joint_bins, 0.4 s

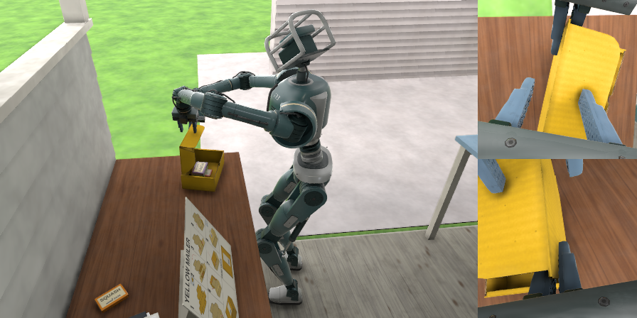R joints 75 34 -80 80 112 -62 -58, 531 -49 956, -2 68 -73, 100 4 1, 5. L joints 111 15 -117 76 125 -63 -40, 528 10 1021, 1 -26 -96, -100 0 -1, 54. Torso joints 411. Base. Camera 80 1438 1839, 12 -82 -56, -99 -14 0

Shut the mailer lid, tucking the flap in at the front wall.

126 137 129 140 127 130 130 66 127 129 126 135 124 133 133 99 128 128 128 128
